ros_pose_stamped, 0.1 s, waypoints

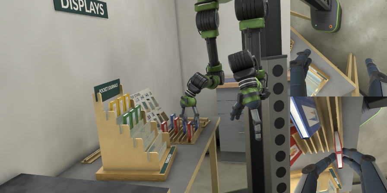R 322 -20 109, 10 23 -97, -83 55 5, 9, tips 0 -12 145, 12 14 146, -12 14 147. L 281 462 206, 0 -26 -97, 0 97 -26, 126, tips 0 75 145, 12 -74 147, -12 -74 147. Base. Camera 793 1304 504, -18 -97 -16, -97 20 -11
right_pose: {position: {x: 0.3221, y: -0.0204, z: 0.1089}, orientation: {x: -0.466, y: 0.876, z: 0.079, w: 0.097}}
right_gripper: {position: 0.0093}
right_thumb: {thumb_x: 0.0000, thumb_y: -0.0124, thumb_z: 0.1452}
right_index: {index_x: 0.0115, index_y: 0.0141, index_z: 0.1462}
right_middle: {middle_x: -0.0115, middle_y: 0.0140, middle_z: 0.1465}
left_pose: {position: {x: 0.2813, y: 0.4623, z: 0.2060}, orientation: {x: -0.003, y: 0.991, z: -0.132, w: 0.001}}
left_gripper: {position: 0.1261}
left_thumb: {thumb_x: 0.0000, thumb_y: 0.0752, thumb_z: 0.1454}
left_index: {index_x: 0.0115, index_y: -0.0741, index_z: 0.1465}
left_middle: {middle_x: -0.0115, middle_y: -0.0741, middle_z: 0.1465}
base: {forward: 0.0000, left: 0.0000, turn_left: 0.000}

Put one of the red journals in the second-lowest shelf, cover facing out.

right_pose: {position: {x: 0.3237, y: -0.0188, z: 0.1395}, orientation: {x: -0.470, y: 0.874, z: 0.075, w: 0.097}}
right_gripper: {position: 0.0000}
right_thumb: {thumb_x: 0.0000, thumb_y: -0.0020, thumb_z: 0.1410}
right_index: {index_x: 0.0115, index_y: 0.0063, index_z: 0.1434}
right_middle: {middle_x: -0.0115, middle_y: 0.0051, middle_z: 0.1427}
left_pose: {position: {x: 0.2810, y: 0.4625, z: 0.2061}, orientation: {x: -0.004, y: 0.992, z: -0.129, w: 0.002}}
base: {forward: 0.0007, left: 0.0005, turn_left: 0.000}
